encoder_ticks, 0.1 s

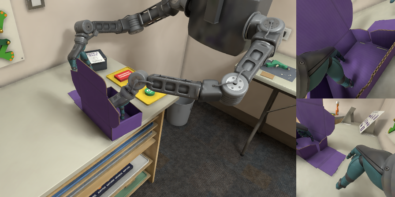R joints 21 49 -9 90 74 -66 2, 583 -364 888, -6 40 -92, 98 17 1, 62, tips 15 -5 125, 15 99 125, 6 43 74, -10 40 66. L joints 64 14 -77 73 41 -59 41, 640 -39 837, 0 -1 -100, -92 39 0, 50, tips 14 -3 125, 15 -92 126, 6 -44 67, -10 -42 59. Torso joints 316. Base. Camera 1106 613 1577, -57 -55 -61, -73 67 8
2282,2601,1940,3074,2884,1296,2074,62,15,-5,125,15,99,125,6,43,74,-10,40,66,2772,2202,1177,2878,2512,1381,2513,50,14,-3,125,15,-92,126,6,-44,67,-10,-42,59,316,0,0,2048

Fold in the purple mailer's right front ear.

2267,2596,1942,3060,2887,1312,2051,62,15,-5,125,15,99,125,6,44,74,-10,40,66,2762,2205,1170,2881,2502,1386,2520,58,15,3,125,15,-96,126,6,-44,70,-10,-41,62,316,0,0,2048
